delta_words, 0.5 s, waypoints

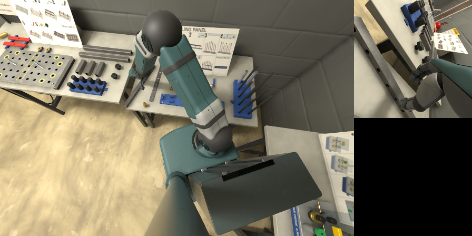R -247 712 568, 15 91 39, -94 0 35, 47, tips 16 16 124, 24 79 125, 7 78 125. Base. Camera 814, 0 93 36, 100 0 0

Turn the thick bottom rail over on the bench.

R close 23t540588450i502559476m498568484 B500500500
